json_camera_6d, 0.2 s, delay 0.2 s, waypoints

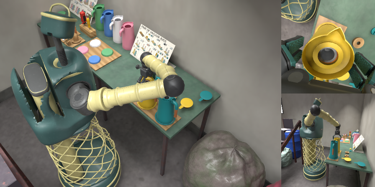R 45 -84 1977, 2 66 75, 68 -56 47, 112. Base. Camera 1665, -1 -66 -75
{"arm": {"position": [0.045, -0.084, 1.977], "rotation": [-0.733, -0.501, 0.461, 0.680, -0.560, 0.473], "gripper": 0.112}, "base": [0.000, 0.000, 0.000]}

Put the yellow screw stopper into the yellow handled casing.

{"arm": {"position": [0.045, -0.091, 1.969], "rotation": [-0.729, -0.506, 0.461, 0.684, -0.555, 0.474], "gripper": 0.112}, "base": [0.000, 0.000, 0.001]}
